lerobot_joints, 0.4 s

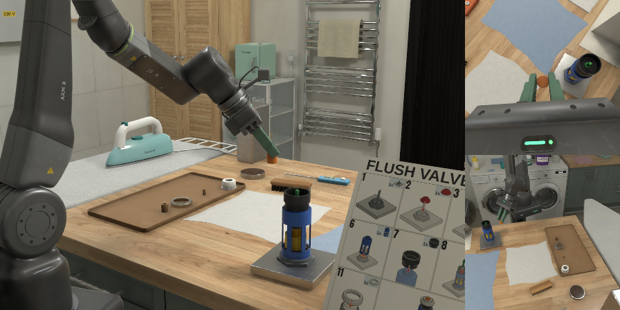R joints 21 23 101 -45 38 -102, 486 -319 1089, 24 -56 -80, -92 -39 0, 20. Torso joints 472. Base. Camera -639 -662 1395, 90 35 -26, 36 -93 -1
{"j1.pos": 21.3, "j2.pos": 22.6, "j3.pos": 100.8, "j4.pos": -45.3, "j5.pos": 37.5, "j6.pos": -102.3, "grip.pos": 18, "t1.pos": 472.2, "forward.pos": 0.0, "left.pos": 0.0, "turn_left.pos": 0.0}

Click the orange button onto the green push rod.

{"j1.pos": 32.0, "j2.pos": 21.1, "j3.pos": 103.2, "j4.pos": -45.4, "j5.pos": 34.4, "j6.pos": -105.2, "grip.pos": 9, "t1.pos": 472.2, "forward.pos": -0.2, "left.pos": -0.1, "turn_left.pos": 0.0}
